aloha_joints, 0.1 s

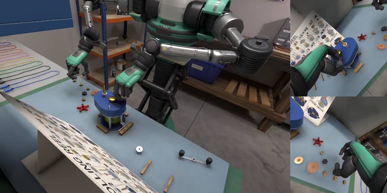R joints 92 67 -110 119 41 -54 72, 482 -234 113, 0 0 -100, 100 -1 0, 18, tips 17 24 106, 17 70 108, 7 43 74, -10 41 66, -21 39 59. L joints 80 44 -90 115 44 -65 61, 480 52 150, 1 1 -100, -94 34 -1, 16, tips 16 -31 124, 24 -61 125, 6 -63 125, -10 -40 61, -21 -39 55. Torso joints 293. Base. Camera 857 358 525, -70 -38 -60, -56 82 12
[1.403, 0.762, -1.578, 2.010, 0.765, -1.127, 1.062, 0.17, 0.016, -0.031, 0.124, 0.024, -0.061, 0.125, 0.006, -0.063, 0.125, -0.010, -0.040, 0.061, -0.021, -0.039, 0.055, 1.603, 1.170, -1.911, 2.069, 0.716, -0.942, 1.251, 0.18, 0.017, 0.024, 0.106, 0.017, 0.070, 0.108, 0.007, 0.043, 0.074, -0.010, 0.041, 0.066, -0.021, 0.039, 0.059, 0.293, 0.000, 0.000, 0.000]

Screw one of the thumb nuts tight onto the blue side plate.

[1.483, 0.838, -1.648, 1.947, 1.088, -0.815, 0.500, 0.00, 0.015, -0.041, 0.121, 0.023, -0.056, 0.123, 0.006, -0.056, 0.123, -0.010, -0.040, 0.059, -0.021, -0.039, 0.054, 1.608, 1.173, -1.909, 2.072, 0.721, -0.945, 1.247, 0.19, 0.017, 0.023, 0.106, 0.017, 0.070, 0.108, 0.007, 0.043, 0.073, -0.010, 0.041, 0.066, -0.022, 0.039, 0.059, 0.291, 0.000, 0.000, 0.000]
